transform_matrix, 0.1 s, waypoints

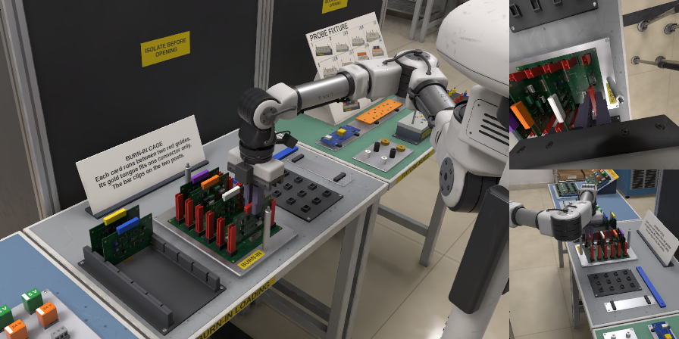R 602 176 106, 0 1 -100, -96 -27 0, 8. Base. Camera -121 686 737, 70 -49 -52, -55 -83 5
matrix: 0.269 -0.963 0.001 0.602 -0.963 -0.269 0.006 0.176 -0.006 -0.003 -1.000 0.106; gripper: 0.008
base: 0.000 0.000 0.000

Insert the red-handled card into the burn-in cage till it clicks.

matrix: 0.270 -0.963 0.008 0.602 -0.963 -0.270 0.009 0.176 -0.006 -0.010 -1.000 0.108; gripper: 0.022
base: 0.001 0.000 0.000
